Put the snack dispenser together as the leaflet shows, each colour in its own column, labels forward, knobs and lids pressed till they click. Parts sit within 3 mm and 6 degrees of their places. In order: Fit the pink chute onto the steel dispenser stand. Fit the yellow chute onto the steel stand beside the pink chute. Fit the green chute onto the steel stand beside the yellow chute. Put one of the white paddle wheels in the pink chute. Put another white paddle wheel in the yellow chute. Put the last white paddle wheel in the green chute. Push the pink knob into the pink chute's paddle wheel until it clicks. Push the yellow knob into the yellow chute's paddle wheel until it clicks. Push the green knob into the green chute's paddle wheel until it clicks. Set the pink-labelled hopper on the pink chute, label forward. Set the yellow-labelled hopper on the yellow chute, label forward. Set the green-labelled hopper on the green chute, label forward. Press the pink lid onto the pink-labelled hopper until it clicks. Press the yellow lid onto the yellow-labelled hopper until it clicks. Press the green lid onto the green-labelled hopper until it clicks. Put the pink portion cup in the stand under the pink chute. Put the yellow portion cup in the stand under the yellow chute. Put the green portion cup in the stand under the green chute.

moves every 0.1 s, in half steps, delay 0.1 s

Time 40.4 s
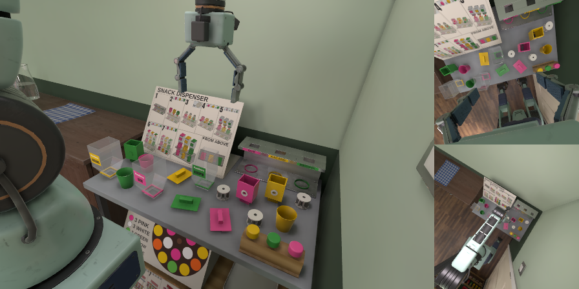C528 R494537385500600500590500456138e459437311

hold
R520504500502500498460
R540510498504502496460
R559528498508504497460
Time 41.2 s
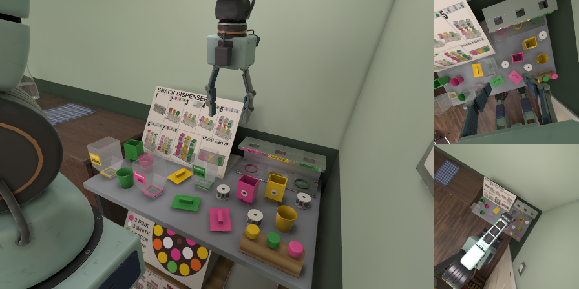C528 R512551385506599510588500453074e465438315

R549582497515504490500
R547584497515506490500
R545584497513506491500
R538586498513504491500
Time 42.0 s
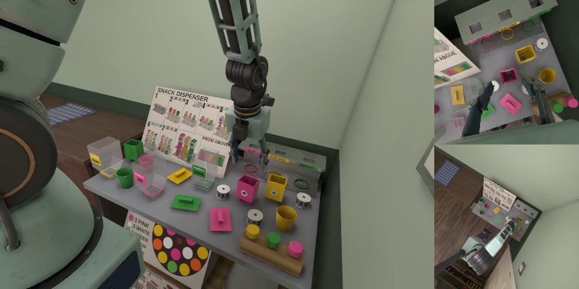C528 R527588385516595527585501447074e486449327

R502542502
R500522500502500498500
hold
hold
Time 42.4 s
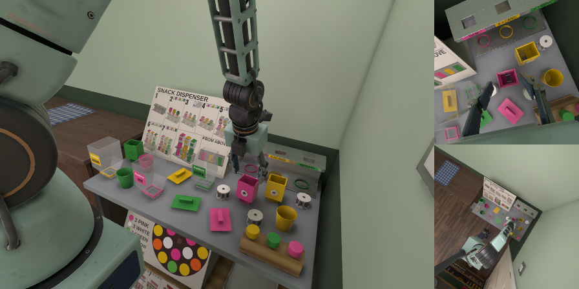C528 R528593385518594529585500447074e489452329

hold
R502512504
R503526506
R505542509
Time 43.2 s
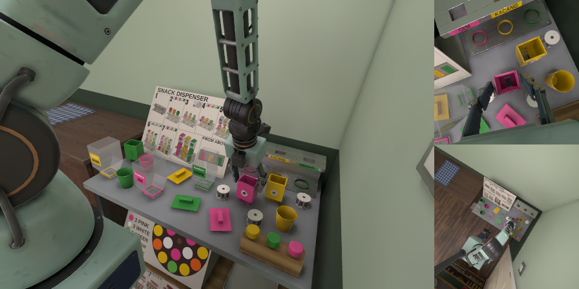C528 R529604388519594529584500446074e494459336

hold
R500500500
hold
hold
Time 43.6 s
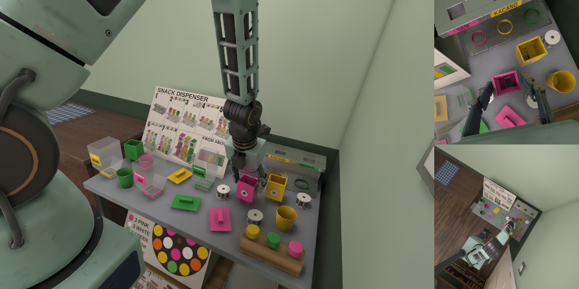C528 R529604388519594529584500446074e494459336

hold
R500500500500500500460
R500500500500498500460
R500500500500500500460
R500500500500500500460
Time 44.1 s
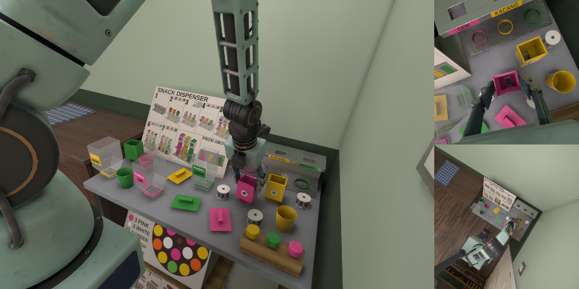C528 R529604387519594529584500446056e494459336

R498500500500500500460
R500500500500500500490
R500488500500500500490
R500468500500500500490
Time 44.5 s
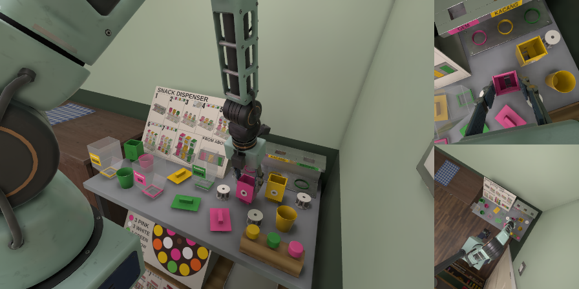C528 R529603388519594529584500446055e493459336

R502442504
R501422508500498500500
R504412519500496500500
R508410533500496502500
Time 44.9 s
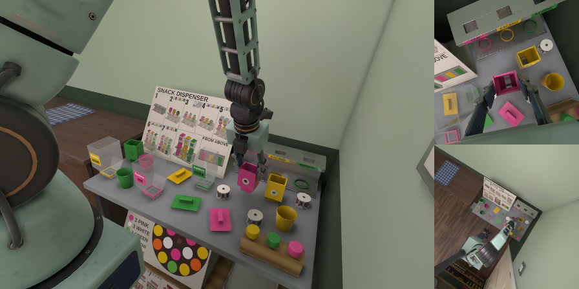C528 R529588389519594529585499448055e486450329

R514420556500494502500
R518438576500494500500
R521454587500496500500
R522464591500496500500
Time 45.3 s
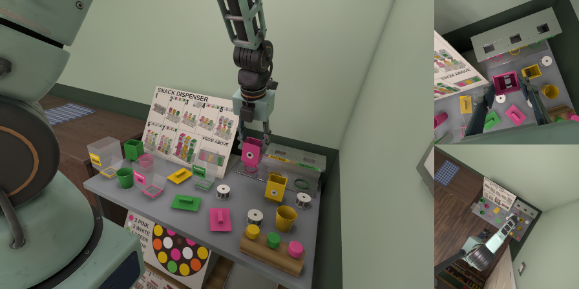C528 R532573404516594529587500451055e483450330

R522466595502494498500
R522466597502494498500
R520478591502494498500
R519504581
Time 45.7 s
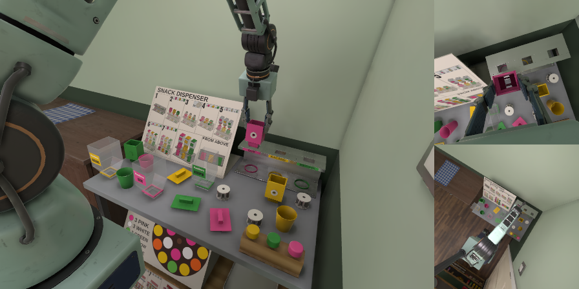C528 R537567424515594530589500455055e485456340

R516524560502496498500
R508532533
R503526510502498500500
R500512500
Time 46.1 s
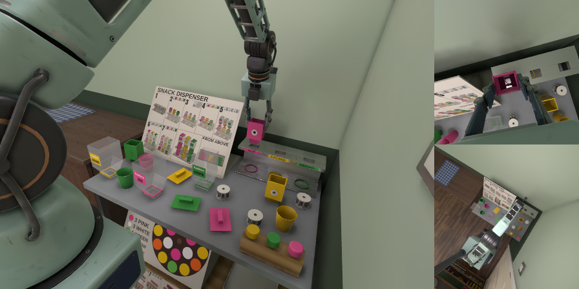C528 R539572433515594530590500456055e489463347

hold
hold
R500502500
R502506500
R502508498
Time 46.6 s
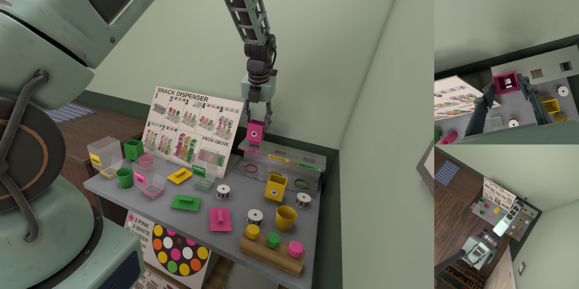C528 R539573433515594531590500456055e489464347

R502506498498502500500
R500506498
R500508500
R500510500
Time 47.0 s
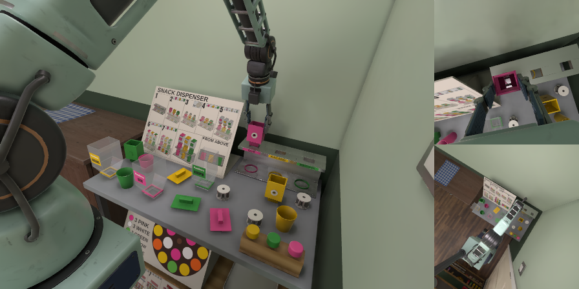C528 R539575433515594530590500456055e489464347

R500510500
R500510500
R500510500
R500510500
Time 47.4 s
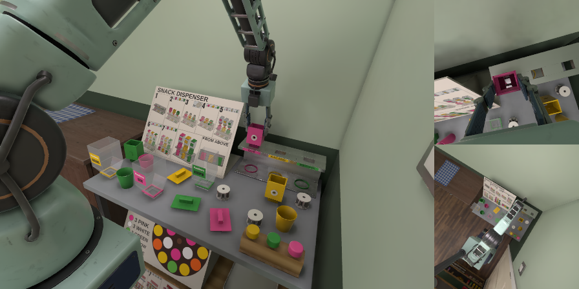C528 R539577433515594530590500456055e490465348

R500510500
R500510500
R500510498
R498508498
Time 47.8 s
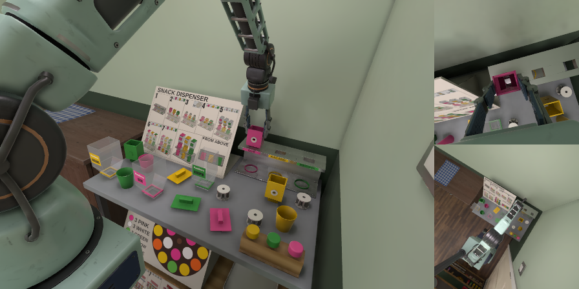C528 R539579433515594530590500456055e490466349

R498508500
R500510500
R500510500
R500512498
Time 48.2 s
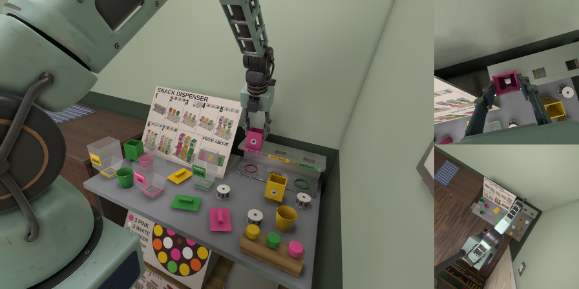C528 R539580433515594530590500456055e490467349

R500502500500500500500
hold
hold
hold
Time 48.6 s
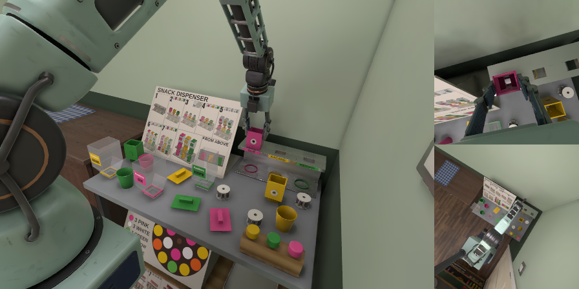C528 R539580433515594531590500456055e490467349

hold
hold
R500502500498500500515
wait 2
R500498500
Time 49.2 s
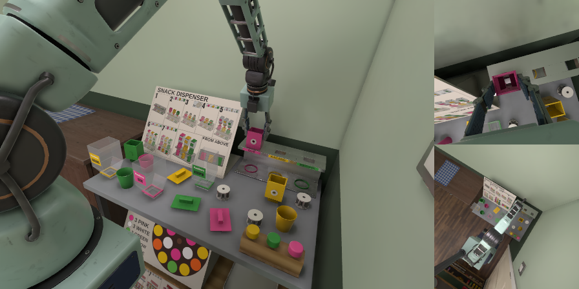C528 R539581433515594530590499456069e490467349

hold
hold
hold
R498480498502500500504
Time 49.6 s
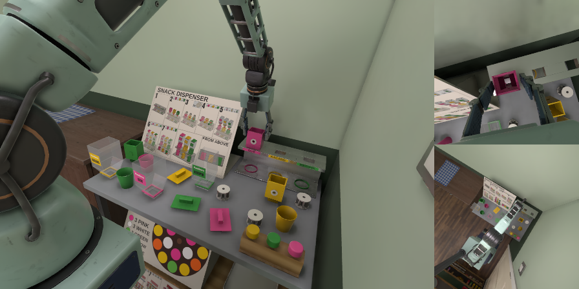C528 R539581432515594530590499456070e490467349

R499458494
R505444476498500502500
R513446457496500504500
R521468434493500505500
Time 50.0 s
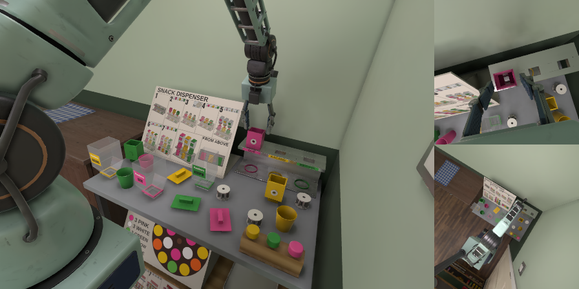C528 R540570428515595529590500456074e489461343

R525494416493500505500
R528510409491500505500
R528514409492498503500
R528516409492498503500
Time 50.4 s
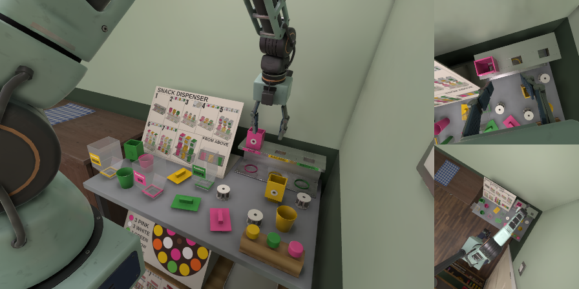C528 R546571409512596524590500456074e492457334

R528522413491500505500
R524542424491500505500
R519564440492500503500
R512576463494500503500
